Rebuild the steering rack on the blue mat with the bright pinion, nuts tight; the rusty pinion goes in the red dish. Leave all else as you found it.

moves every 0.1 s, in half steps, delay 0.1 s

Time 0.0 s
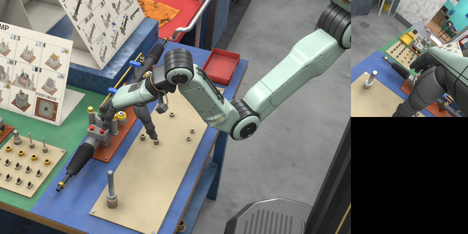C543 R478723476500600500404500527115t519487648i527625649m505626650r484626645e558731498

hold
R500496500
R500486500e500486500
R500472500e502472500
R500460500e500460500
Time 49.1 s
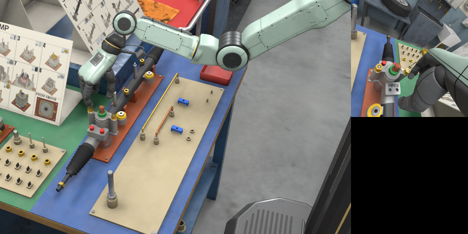C543 R449744531500600500422500437034t519518649i520589650m508552590r486548580e554702544

R508500472500500500500i499506500
R519500475i500504500
R525500477i501500500
R532498492i502496500
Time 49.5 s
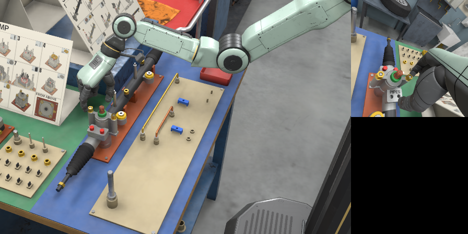C543 R450744526500600500422500438039t519518649i518601650m508552590r486548580e554703542

R533498510i502494500
R520498529i502492500
R504500538i500493500
R484502533i499493500
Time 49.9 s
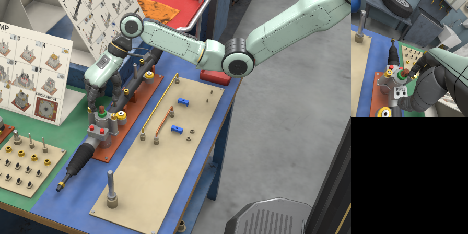C543 R455743527500600500423500436037t520518649i522596650m508552590r486548580e558706542

R467504524i498497500
R468504500i499501500
R477500477
R492498470i499503500
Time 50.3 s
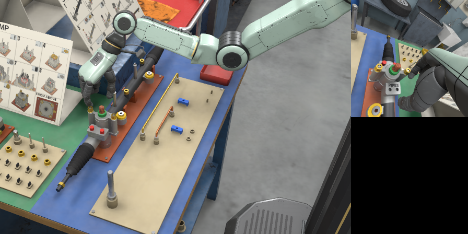C543 R449744531501600500422500437034t519518649i520590650m508552590r486548580e554702544

R508498472i499505500
R519498475
R527498479i501500500
R532498492i502496500
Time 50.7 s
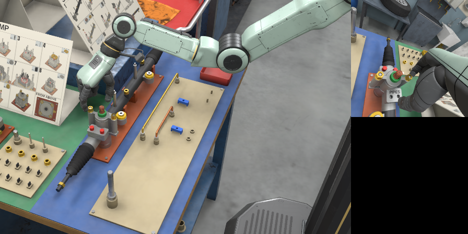C543 R450743526500600500422500438039t519518649i518600650m508552590r486548580e554702542

R533498510i502493501
R522500529i502492500
R506502540i501491500
R484504535i499493499
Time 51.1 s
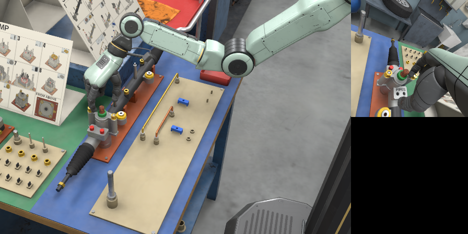C543 R455743527500600500423500436037t520518649i522596650m508552590r486548580e558706542

R467502524i498497500
R468502498i498500500
R479500477i499503500
R494498470i499503500
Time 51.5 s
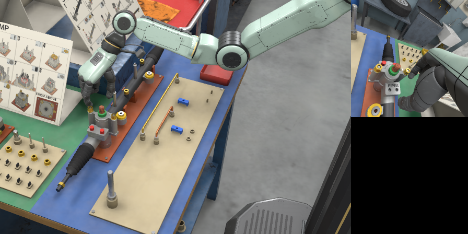C543 R449744530501600500422500437034t519518649i520591650m508552590r486548580e554702544

R509498472i500505500
R519498477i501503500
R527500481
R532498492
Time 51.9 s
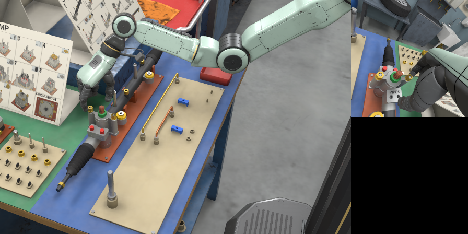C543 R450743526500600500422500438039t519518649i518601650m508552590r486548580e554702542

R533498510i502493500
R522500529i501492500
R506502540i501491500
R484502533i499493500
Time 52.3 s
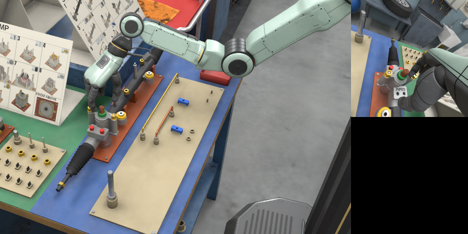C543 R455743527500600500423500436037t520518649i522595650m508552590r486548580e558706542

R465502522
R468502496i499501500
R477500479i499503500
R489498483i499504500
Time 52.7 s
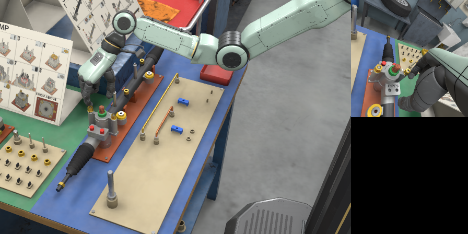C543 R449743530501600500422500437034t519518649i520590650m508552590r486548580e554702544

Ri499506501
hold
Ri500504500
R504500496
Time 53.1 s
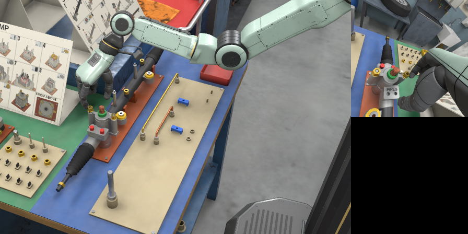C543 R448743529500600500422500437036t519518649i519595651m508552590r486548580e552700543

R507500488i501501500
R511498479i501501500
R517498479i502499500
R523498485
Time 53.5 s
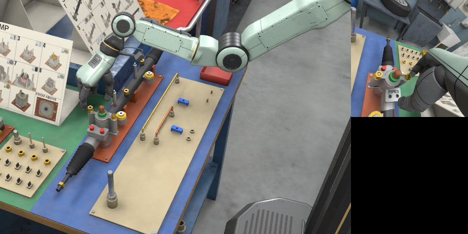C543 R449743526500600500422500437039t520518649i518599650m508552590r486548580e553702542

R530498496i502495500
R531498510i502493500
R519500527i501492500
R504500538i500491499
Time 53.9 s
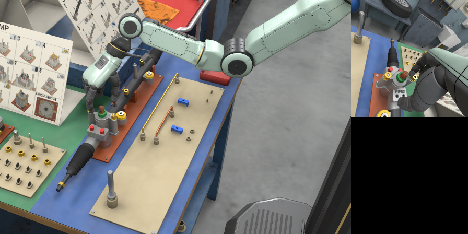C543 R454743526500600500423500437039t520518649i521599650m508552590r486548580e557706541

R484502533
R467502522
R468502496i499502501
R479500479i499505501
